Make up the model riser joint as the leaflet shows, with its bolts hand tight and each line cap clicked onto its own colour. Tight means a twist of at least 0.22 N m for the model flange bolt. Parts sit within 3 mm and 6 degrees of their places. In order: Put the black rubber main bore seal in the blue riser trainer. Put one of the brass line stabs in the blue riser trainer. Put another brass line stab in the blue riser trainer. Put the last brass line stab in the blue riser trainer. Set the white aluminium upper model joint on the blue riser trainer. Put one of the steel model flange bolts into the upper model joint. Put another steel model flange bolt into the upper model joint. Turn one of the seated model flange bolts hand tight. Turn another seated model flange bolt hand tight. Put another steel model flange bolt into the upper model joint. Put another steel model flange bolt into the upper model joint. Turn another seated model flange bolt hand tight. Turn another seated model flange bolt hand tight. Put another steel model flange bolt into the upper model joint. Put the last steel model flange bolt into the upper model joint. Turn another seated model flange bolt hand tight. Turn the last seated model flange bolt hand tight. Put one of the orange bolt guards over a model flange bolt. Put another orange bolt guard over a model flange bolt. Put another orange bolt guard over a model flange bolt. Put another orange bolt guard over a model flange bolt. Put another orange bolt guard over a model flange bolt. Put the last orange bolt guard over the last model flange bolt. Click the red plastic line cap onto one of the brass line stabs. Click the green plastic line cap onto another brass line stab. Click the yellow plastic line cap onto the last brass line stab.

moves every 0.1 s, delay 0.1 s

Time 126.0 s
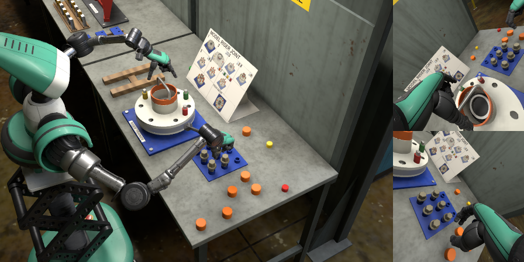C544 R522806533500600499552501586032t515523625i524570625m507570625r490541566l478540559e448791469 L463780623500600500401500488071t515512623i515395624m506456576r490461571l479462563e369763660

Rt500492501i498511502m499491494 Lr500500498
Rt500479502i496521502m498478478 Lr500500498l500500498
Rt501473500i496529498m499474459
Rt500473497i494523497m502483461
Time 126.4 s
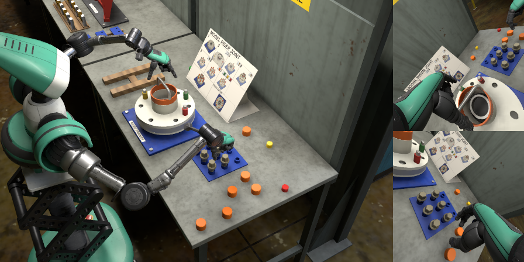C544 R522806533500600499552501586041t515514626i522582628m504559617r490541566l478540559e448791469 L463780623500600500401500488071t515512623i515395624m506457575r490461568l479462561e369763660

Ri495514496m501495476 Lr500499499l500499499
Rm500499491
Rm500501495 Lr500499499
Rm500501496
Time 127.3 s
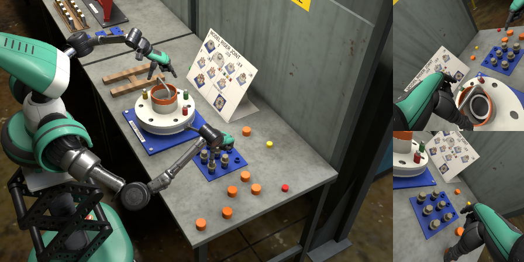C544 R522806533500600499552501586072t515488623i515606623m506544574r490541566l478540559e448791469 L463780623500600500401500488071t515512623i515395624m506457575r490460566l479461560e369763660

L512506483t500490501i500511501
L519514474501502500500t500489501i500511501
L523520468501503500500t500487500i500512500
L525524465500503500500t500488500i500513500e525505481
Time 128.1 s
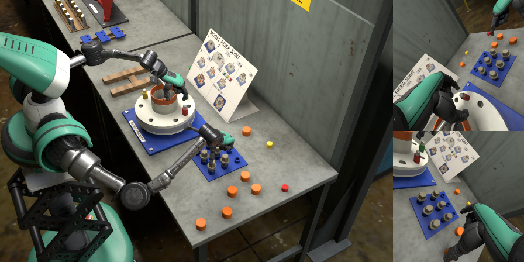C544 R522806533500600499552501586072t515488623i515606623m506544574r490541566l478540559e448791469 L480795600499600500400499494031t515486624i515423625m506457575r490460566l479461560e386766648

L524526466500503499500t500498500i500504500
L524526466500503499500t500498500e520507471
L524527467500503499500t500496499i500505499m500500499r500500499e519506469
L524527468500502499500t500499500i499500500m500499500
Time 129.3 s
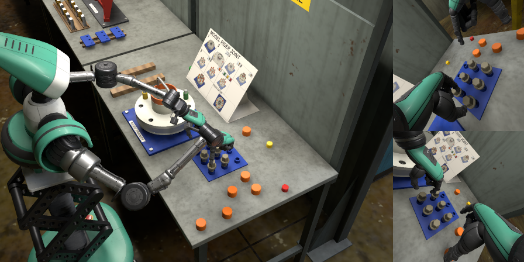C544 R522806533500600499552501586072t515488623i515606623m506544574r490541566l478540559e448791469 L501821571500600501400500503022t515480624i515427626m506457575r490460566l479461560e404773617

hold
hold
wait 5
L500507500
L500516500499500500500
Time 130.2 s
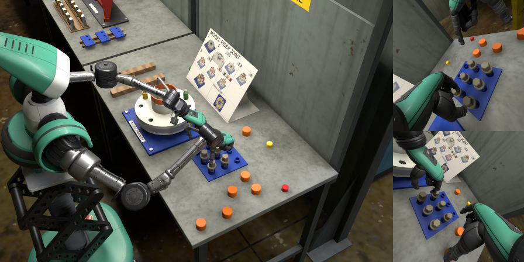C544 R522806533500600499552501586072t515488623i515606623m506544574r490541566l478540559e448791469 L501821571500600501400500503023t515480624i515427626m506457575r490460566l479461560e404773617

L499520500
L499519500
L500515500
L500511500
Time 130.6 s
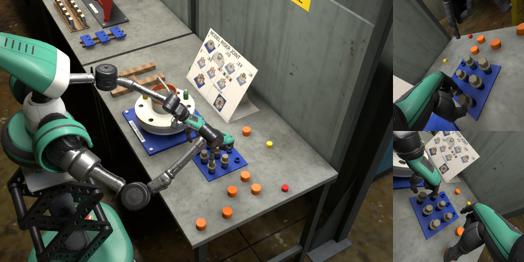C544 R522806533500600499552501586072t515488623i515606623m506544574r490541566l478540559e448791469 L501828571500600500400500503023t515480624i515427626m506457575r490460566l479461560e403777617

hold
hold
hold
hold
hold
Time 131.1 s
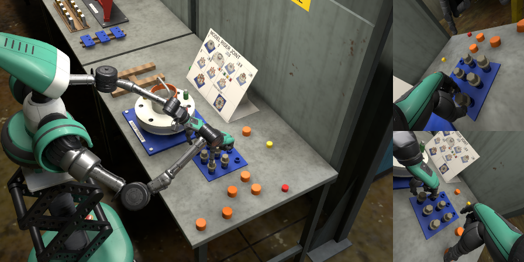C544 R522806533500600499552501586072t515488623i515606623m506544574r490541566l478540559e448791469 L501831571500600500400500503023t515480624i515427626m506457575r490460566l479461560e403778616

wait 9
R499499500t501502501i500492502 L500501500t500498500i500503500
R498498499t500508501i499485502 Lt500492500i500509500
Rt500511501i499482501 L499501500t500494500i500507500
Rt500514501i500487500 Lt500494499i500506498m500500499l500500499
Ri500488500 L500501500t500499500i500503499m500500499l500501500
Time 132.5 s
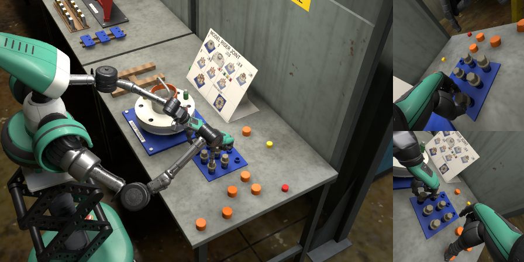C544 R522806533500600499552501586059t515493624i515591625m506544574r490541566l478540559e448791469 L501832571500600500400500503014t515474624i516434626m506457575r490460566l479461560e403778616

Ri500487500 L500501500t500501500i500501500
Rt500503498i500489500 Lt500495499i500507499
Rt500508499i500495500 Lt501487497i501513497m500500497r500500497l501500497
Rt500511500i500498500 L500499500t501483496i502517495
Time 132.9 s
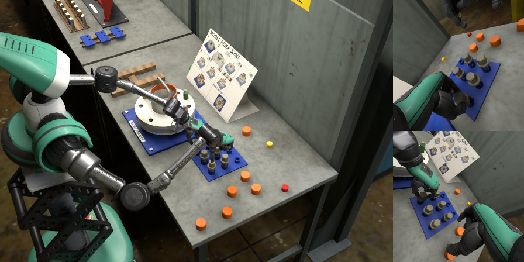C544 R522806533500600499552501586040t515504625i515576625m506544574r490541566l478540559e448791469 L501832571500600500400500503013t515474624i515435625m506457574r490460566l479461560e403779616

Rt500512500i500499500 L500498500m500500497r500500497
Rt500501500i500498500 L500497500t502483495i503517494m500500497r500500497l501499497
Rt500505500i501491499m500500499r500500498 Lm500500497
Rt500503500i500499500m500500501r499500500 L499497500m500500497r500500497
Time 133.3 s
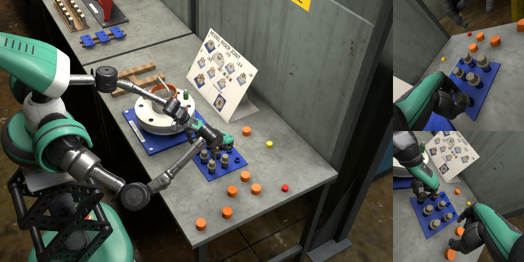C544 R522806533500600499552501586028t515516624i515574625m506544574r490541566l478540559e448791469 L501832571500600500400500503010t515472624i515437625m506457570r490460562l479461556e403779616

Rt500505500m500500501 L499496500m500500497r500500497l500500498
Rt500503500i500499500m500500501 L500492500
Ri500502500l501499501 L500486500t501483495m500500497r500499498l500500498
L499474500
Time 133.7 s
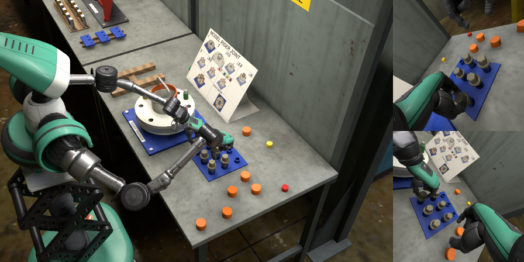C544 R522806533500600499552501586023t515519624i515572625m506543575r490540566l478540559e448791469 L501831571500600500400500503010t515472624i515437625m506456566r491460559l479460553e403778616

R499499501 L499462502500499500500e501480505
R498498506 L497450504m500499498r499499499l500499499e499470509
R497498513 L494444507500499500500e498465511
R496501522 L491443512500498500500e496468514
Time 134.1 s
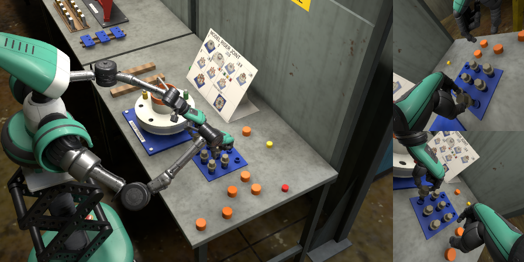C544 R522805534500600499552501586023t515520624i515574625m506543575r490540566l479539560e448791470 L501816572500600500400500502010t515472624i516437625m506456564r490459557l479460552e403770619

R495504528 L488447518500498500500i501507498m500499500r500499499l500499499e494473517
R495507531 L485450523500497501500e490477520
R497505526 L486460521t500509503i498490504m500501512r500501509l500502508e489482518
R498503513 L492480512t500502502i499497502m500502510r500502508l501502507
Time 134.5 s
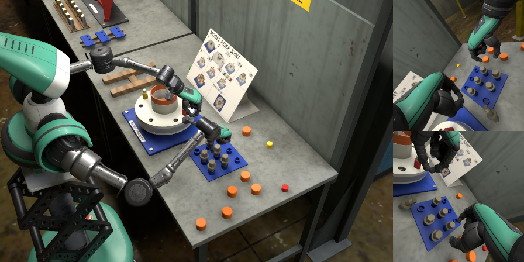C544 R520807545500600499552501586023t515520624i515574625m506543575r490540566l479539560e450792475 L496793579501600500400501499000t515460621i517449622m506455563r490458556l478459551e400758626

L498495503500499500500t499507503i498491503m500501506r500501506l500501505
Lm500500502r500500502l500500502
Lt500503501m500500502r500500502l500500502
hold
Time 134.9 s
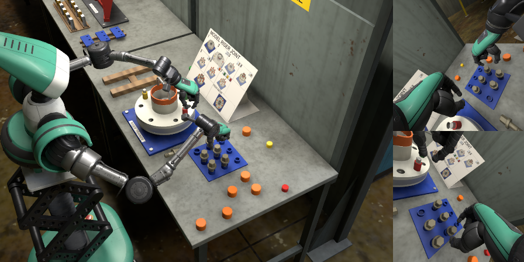C544 R519808548500600499552501586023t515520624i515574625m506543575r490540566l479539560e451793477 L494788582501600500400501497003t515467624i516440625m507457572r490460564l478461558e399756628

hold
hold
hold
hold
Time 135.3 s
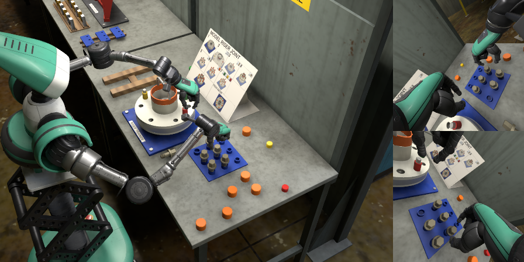C544 R519808548500600499552501586023t515520624i515574625m506543575r490540566l479539560e451793477 L494788582501600500400501497004t515467624i515439625m507457574r490460566l478461560e399756628

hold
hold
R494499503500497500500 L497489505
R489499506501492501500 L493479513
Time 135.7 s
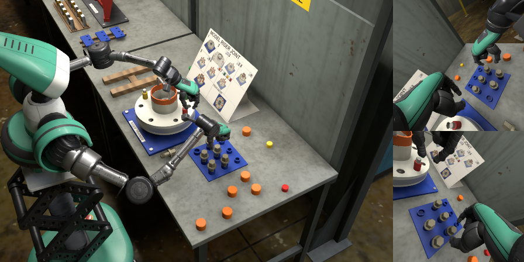C544 R519808548500600499551501586023t515520624i515574625m506543575r490540566l479539560e451793477 L494788582500600500400500497004t515467624i515439625m507457574r490460566l478461560e399756628

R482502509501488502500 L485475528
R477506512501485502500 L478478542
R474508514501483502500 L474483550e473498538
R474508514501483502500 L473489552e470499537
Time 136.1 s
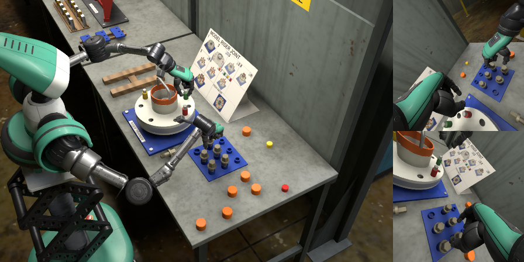C544 R511810552498600500534500594023t515520624i515574625m506543575r490540566l479539560e450794477 L487778595501600500400501497004t515467624i515439625m507457574r490460566l478461560e394753637

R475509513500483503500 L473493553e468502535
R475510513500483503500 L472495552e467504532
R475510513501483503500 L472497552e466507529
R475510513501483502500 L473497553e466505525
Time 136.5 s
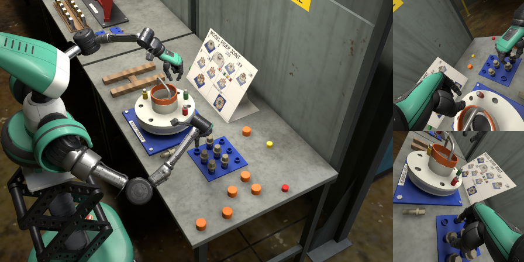C544 R500814558494600500510501599023t515520624i515574625m506543575r490540566l479539560e449797479 L476776617501600500400501497004t515467624i515439625m507457574r490460566l478461560e380754652

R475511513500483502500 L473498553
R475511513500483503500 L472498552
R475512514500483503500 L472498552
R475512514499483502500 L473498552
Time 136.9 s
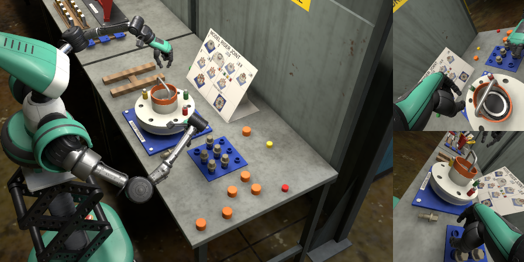C544 R490818563491600499485500599023t515520624i515574625m506543575r490540566l479539560e449800483 L464775639501600500400501497004t515467624i515439625m507457574r490460566l478461560e365757662

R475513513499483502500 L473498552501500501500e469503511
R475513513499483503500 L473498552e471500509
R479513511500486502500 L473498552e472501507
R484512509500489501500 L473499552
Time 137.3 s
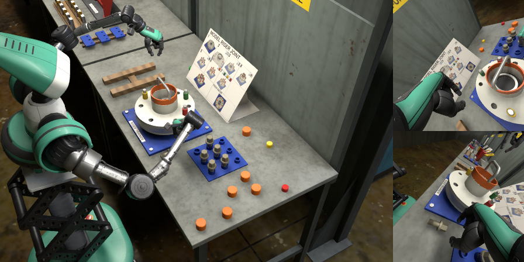C544 R479824569489599495461500592023t515520624i515574625m506543575r490540566l479539560e449802488 L452774662501600500400501497004t515467624i515439625m507457574r490460566l478461560e351759667

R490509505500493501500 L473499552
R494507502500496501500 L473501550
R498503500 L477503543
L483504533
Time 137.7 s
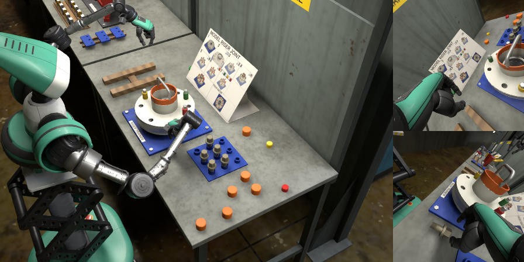C544 R475828571489599494453500588023t515520624i515574625m506543575r490540566l479539560e448804491 L441774683501600500400501497004t515467624i515439625m507457574r490460566l478461560e342760669

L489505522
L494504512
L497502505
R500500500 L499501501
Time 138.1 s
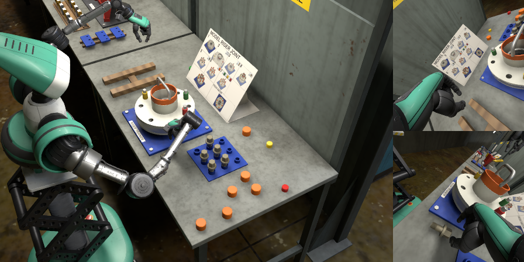C544 R475828571489599494453500588023t515520624i515574625m506543575r490540566l479539560e448804491 L437776692501600500400501497004t515467624i515439625m507457574r490460566l478461560e339761669

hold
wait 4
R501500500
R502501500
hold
